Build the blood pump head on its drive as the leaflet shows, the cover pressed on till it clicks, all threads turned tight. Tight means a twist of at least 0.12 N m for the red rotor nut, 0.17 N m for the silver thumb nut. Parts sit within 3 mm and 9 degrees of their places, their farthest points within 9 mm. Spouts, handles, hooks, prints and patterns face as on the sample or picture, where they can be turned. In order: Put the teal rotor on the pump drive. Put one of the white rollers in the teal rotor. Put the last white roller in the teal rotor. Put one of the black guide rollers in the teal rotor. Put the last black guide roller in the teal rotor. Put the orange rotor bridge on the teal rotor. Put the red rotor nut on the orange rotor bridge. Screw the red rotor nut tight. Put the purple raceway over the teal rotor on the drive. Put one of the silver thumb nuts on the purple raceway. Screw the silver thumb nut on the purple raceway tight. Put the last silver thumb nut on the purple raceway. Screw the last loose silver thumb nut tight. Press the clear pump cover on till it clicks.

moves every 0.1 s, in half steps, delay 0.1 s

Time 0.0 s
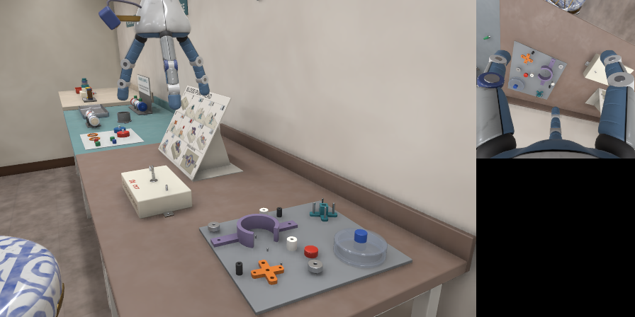C518 R469522400500600500469500595142t500418647i571541647m429541647e404452351

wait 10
R500494500
R500480500e500482500
R500464500e500464500
R500458500e500454500
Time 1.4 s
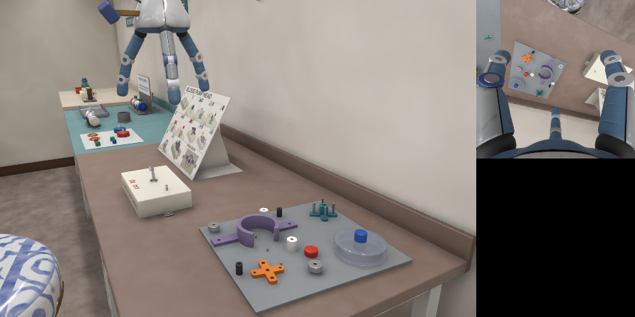C518 R469519400500600500469500595142t500418647i571541647m429541647e404451351

R500464500e500458500
R500476500e500472500
hold
hold
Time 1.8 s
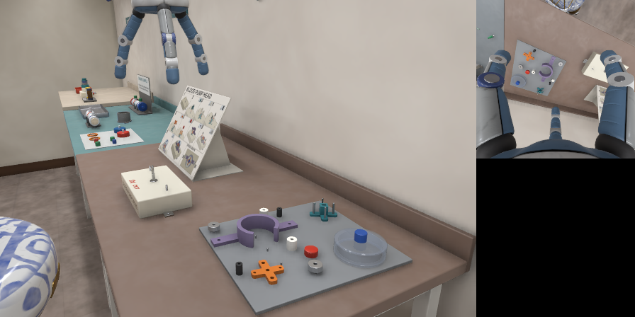C518 R469513400500600500469500595142t500418647i571541647m429541647e405443351

hold
hold
hold
B499506504
B498516510
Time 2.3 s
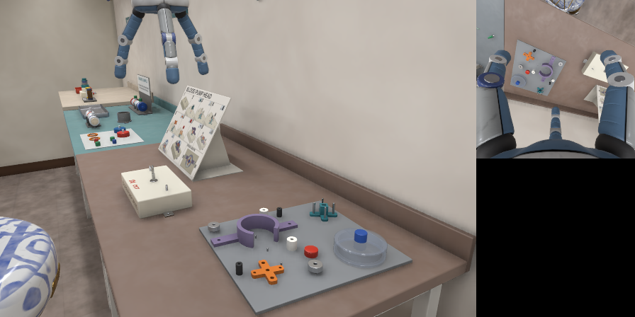C518 R469513400500600500469500595142t500418647i571541647m429541647e404443351

B496527517
B495533521
B495534522
B495530519
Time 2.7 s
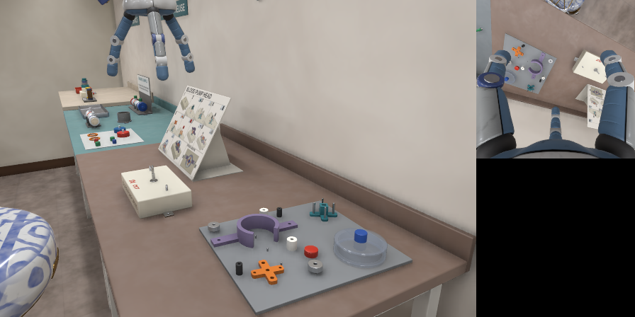C518 R460513415500600500464500593142t500418647i571541647m429541647e399443360

B496522514
B498511507
B504505503
R504500495 B512507504
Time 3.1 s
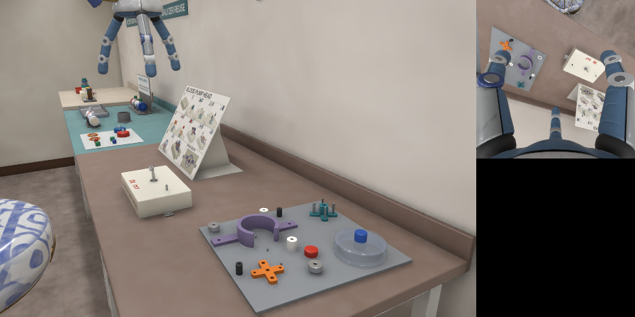C518 R453513425500600500461500592142t500418647i571541647m429541647e394443370

B522513508
B530519511
B536523513
B540526514
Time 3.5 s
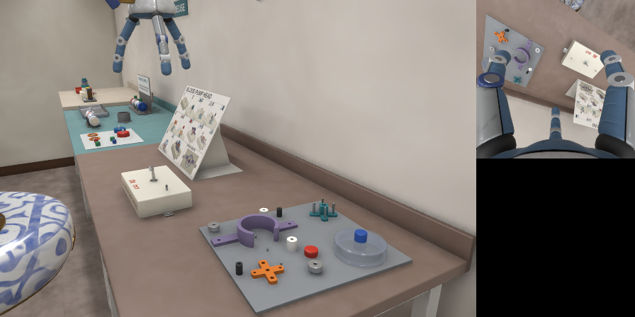C518 R459513436500600500459500591142t500418647i571541647m429541647e399443378

B541526515
B538525514
B534522513
B527517510
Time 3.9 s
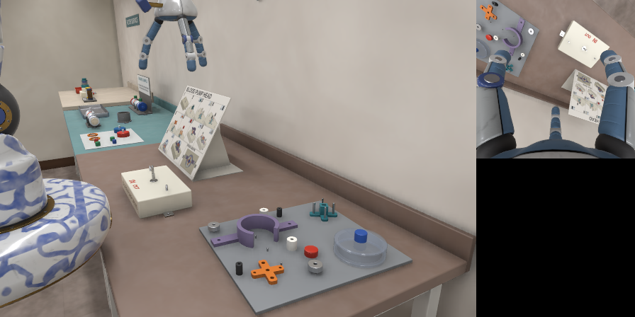C518 R466513456500600500455500589142t500418647i571541647m429541647e409443396

B519512507
B509506503
hold
hold
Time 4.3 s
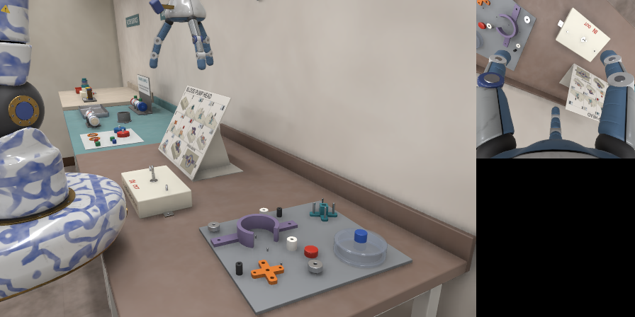C518 R469513465500600500453500588142t500418647i571541647m429541647e414443405

hold
hold
hold
hold
R510508497t500504500i496498500m504498500
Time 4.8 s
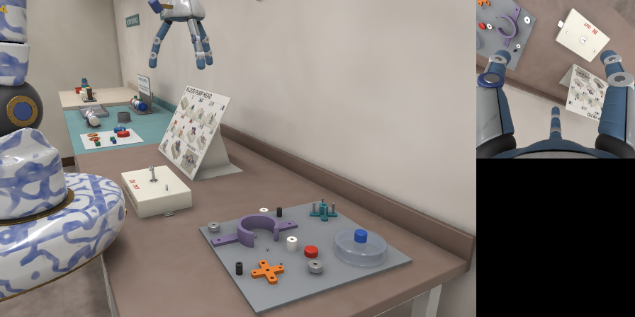C518 R469513464500600500453500589142t500418647i571541647m429541647e414443405

R520516496500502500500t500510500i492495500m508495500
R530524493500504500500t500512500i490494500m510494500
R538530491500504500500t500510500i491495500m509495500
R544538488500504500500t500507500i491495500m509495500
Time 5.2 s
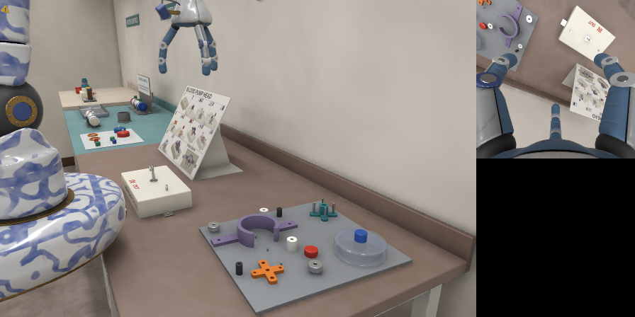C518 R474516463500600500455500589126t500429647i562535647m438535647e415443406

R550542487500506500500t500506500i491495500m509495500
R554544487500506500500t500505500i491495500m509495500
R554544487500506500500t500506500i491495500m509495500
R554544487501506497500t500507500i491495500m509495500
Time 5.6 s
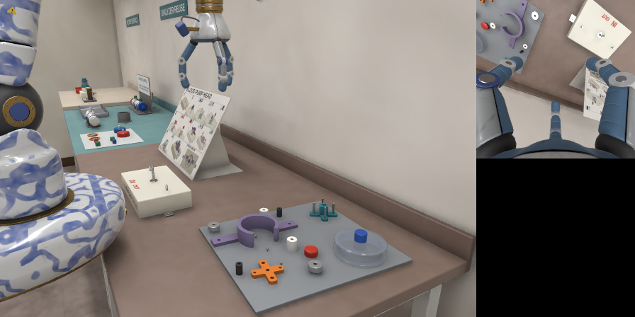C518 R484525461499600500458500591105t500437647i551530647m449530647e421445412

R553544485501506497500t500508500i491494500m509495500
R553542485t500508500i490494500m510494500
R554544487500506500500t500508500i490494500m510494500
R553544488500506500500t500508500i490494500m510494500
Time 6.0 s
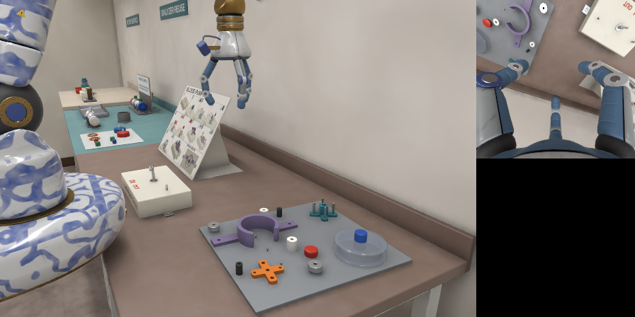C518 R496535458500600500462500592082t500446647i541523647m459523647e428449417

R553544488499506498500t500508500i489494500m511494500
R552544486499506498500t500510500i489494500m511494500
R554544487501506497500t500512500i489494500m511493500
R554544487502506499500t500512499i495497499m505497499
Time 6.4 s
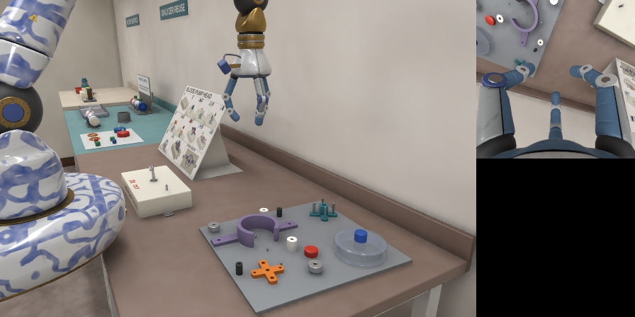C518 R507544455500600499466500594056t500457647i528516647m472516647e437454422

R554544487502506499500t500513499i495497499m505497499
R554544487t500510500i498499500m502499500
R553544488499506498500t500504498i491495497m509495497
R552542486499506498500t500501500i499499500m501499500
